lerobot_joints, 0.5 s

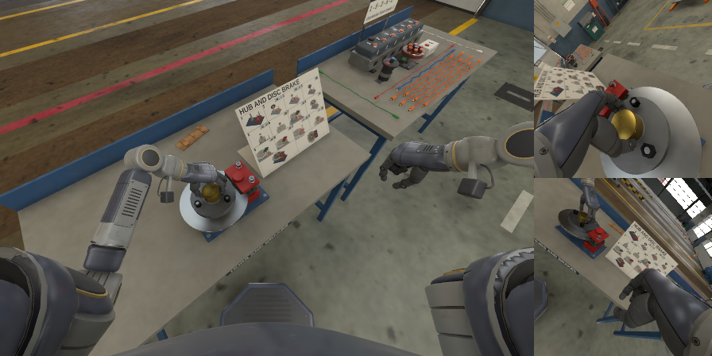R joints 95 98 -98 112 117 -49 -39, 380 -310 309, -1 1 -100, 70 71 0, 7, tips 15 31 124, 15 63 125, 7 43 74, -10 40 66, -21 39 59. L joints 64 32 -70 91 63 -82 -58, 441 186 143, -1 -1 -100, -37 93 -1, 52, tips 15 -13 124, 24 -80 125, 6 -80 125, -10 -43 56, -22 -41 51. Torso joints 729. Base. Head 0 57. Camera 101 -1 757, 54 0 -84, 0 -100 0
{"right_j1.pos": 94.9, "right_j2.pos": 97.7, "right_j3.pos": -98.1, "right_j4.pos": 112.4, "right_j5.pos": 117.1, "right_j6.pos": -48.7, "right_j7.pos": -39.0, "right_grip.pos": 7, "right_thumb_x.pos": 14.7, "right_thumb_y.pos": 30.9, "right_thumb_z.pos": 124.2, "right_index_x.pos": 15.2, "right_index_y.pos": 62.6, "right_index_z.pos": 125.3, "right_middle_x.pos": 6.6, "right_middle_y.pos": 43.5, "right_middle_z.pos": 73.9, "right_ring_x.pos": -9.9, "right_ring_y.pos": 39.8, "right_ring_z.pos": 65.6, "right_little_x.pos": -21.4, "right_little_y.pos": 38.9, "right_little_z.pos": 59.3, "left_j1.pos": 64.2, "left_j2.pos": 31.8, "left_j3.pos": -69.5, "left_j4.pos": 91.4, "left_j5.pos": 62.6, "left_j6.pos": -82.4, "left_j7.pos": -58.0, "left_grip.pos": 54, "left_thumb_x.pos": 15.2, "left_thumb_y.pos": -13.5, "left_thumb_z.pos": 124.4, "left_index_x.pos": 24.5, "left_index_y.pos": -80.0, "left_index_z.pos": 125.4, "left_middle_x.pos": 6.3, "left_middle_y.pos": -80.1, "left_middle_z.pos": 124.8, "left_ring_x.pos": -10.3, "left_ring_y.pos": -43.1, "left_ring_z.pos": 55.7, "left_little_x.pos": -21.8, "left_little_y.pos": -41.3, "left_little_z.pos": 50.9, "t1.pos": 729.0, "forward.pos": 0.0, "left.pos": 0.0, "turn_left.pos": 0.0, "pan.pos": 0.1, "tilt.pos": 57.3}

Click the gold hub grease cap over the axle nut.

{"right_j1.pos": 94.8, "right_j2.pos": 97.8, "right_j3.pos": -98.0, "right_j4.pos": 112.3, "right_j5.pos": 117.2, "right_j6.pos": -48.7, "right_j7.pos": -38.9, "right_grip.pos": 8, "right_thumb_x.pos": 14.6, "right_thumb_y.pos": 30.9, "right_thumb_z.pos": 124.1, "right_index_x.pos": 14.8, "right_index_y.pos": 62.8, "right_index_z.pos": 125.3, "right_middle_x.pos": 6.6, "right_middle_y.pos": 43.5, "right_middle_z.pos": 73.6, "right_ring_x.pos": -10.0, "right_ring_y.pos": 39.9, "right_ring_z.pos": 65.7, "right_little_x.pos": -21.0, "right_little_y.pos": 39.0, "right_little_z.pos": 59.5, "left_j1.pos": 64.1, "left_j2.pos": 31.5, "left_j3.pos": -69.6, "left_j4.pos": 90.6, "left_j5.pos": 62.3, "left_j6.pos": -82.1, "left_j7.pos": -58.6, "left_grip.pos": 38, "left_thumb_x.pos": 16.1, "left_thumb_y.pos": -32.2, "left_thumb_z.pos": 121.3, "left_index_x.pos": 23.4, "left_index_y.pos": -70.7, "left_index_z.pos": 124.4, "left_middle_x.pos": 6.3, "left_middle_y.pos": -70.9, "left_middle_z.pos": 122.6, "left_ring_x.pos": -10.6, "left_ring_y.pos": -43.5, "left_ring_z.pos": 55.5, "left_little_x.pos": -21.3, "left_little_y.pos": -41.3, "left_little_z.pos": 50.9, "t1.pos": 728.3, "forward.pos": 0.0, "left.pos": 0.0, "turn_left.pos": 0.0, "pan.pos": 0.1, "tilt.pos": 57.2}
